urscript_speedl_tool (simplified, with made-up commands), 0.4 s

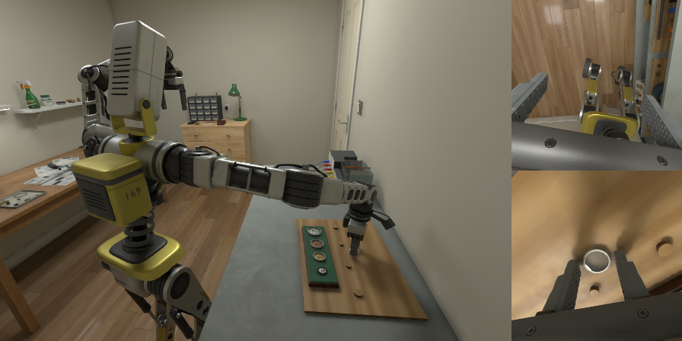R 310 562 647, 0 100 0, -51 0 -86, 41. L -364 138 1086, 0 100 0, 88 0 -47, 110. Base. Camera 591, -2 39 92, 100 4 0

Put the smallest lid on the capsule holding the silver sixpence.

right: speedl(in_tool([-0.002, 0.001, 0.011, 0.00, 0.00, 0.00]), a=5)
right: rq_move(160)
left: speedl(in_tool([0.000, 0.000, 0.000, 0.00, 0.00, 0.00]), a=5)
left: rq_move(0)
set_base([0.000, 0.000, 0.000])
